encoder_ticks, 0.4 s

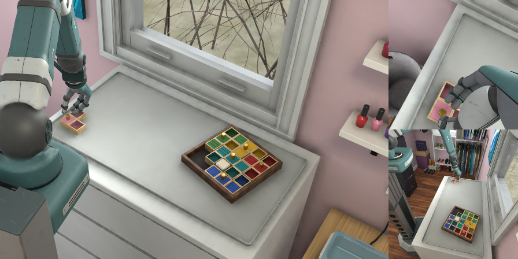R joints -19 57 102 8 50, 529 198 67, -34 37 -87, 80 -37 -47, 23, tips 15 28 124, 23 66 125, 6 66 125. Torso joints 980. Base. Camera -573 -545 1222, 70 21 -69, 34 -94 6
1833,2697,3211,2136,2615,23,15,28,124,23,66,125,6,66,125,980,0,0,2048

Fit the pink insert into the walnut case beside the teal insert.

1824,2729,3204,2105,2615,13,15,33,124,23,62,125,6,60,124,980,0,0,2048
